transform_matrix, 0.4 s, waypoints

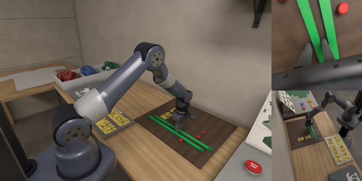R 534 -288 23, -1 0 -100, -92 40 1, 26. Base. Camera -200 -370 625, 80 40 -45, 44 -90 -1
matrix: -0.400 -0.917 -0.008 0.534 -0.917 0.400 0.001 -0.288 0.003 0.007 -1.000 0.023; gripper: 0.026
base: 0.000 0.000 0.000

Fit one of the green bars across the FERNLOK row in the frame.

matrix: -0.400 -0.917 -0.007 0.534 -0.917 0.400 0.000 -0.288 0.003 0.006 -1.000 0.023; gripper: 0.010
